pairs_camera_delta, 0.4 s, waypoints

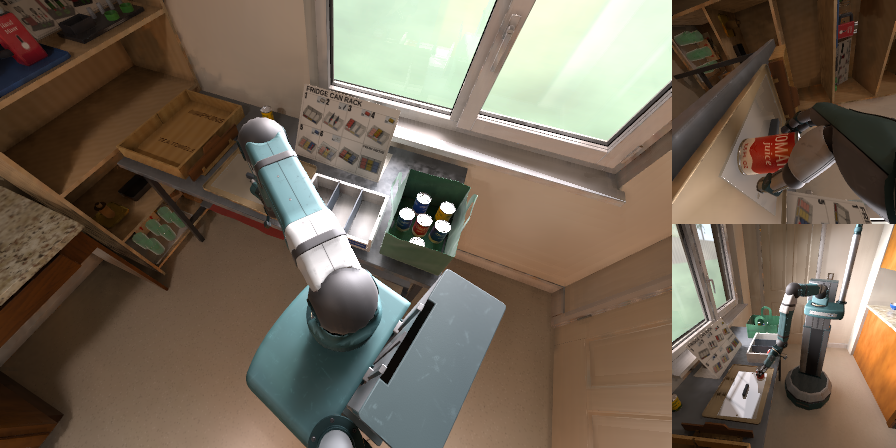R -275 -127 1112, 10 -10 99, -83 -56 3, 76, tips 15 1 125, 22 92 126, 4 92 126. Base. Head -52 58. Camera 1742, 0 -53 -85

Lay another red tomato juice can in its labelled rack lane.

position x=+0 y=+6 z=+9 rotation rx=+15.0 ry=+8.1 rz=-18.9 grip=-7 thumb thumb_x=-1 thumb_y=+2 thumb_z=+0 index index_x=-1 index_y=-3 index_z=+0 middle middle_x=+0 middle_y=-3 middle_z=-1 | base forward=+0 left=+0 turn_left=+0.0
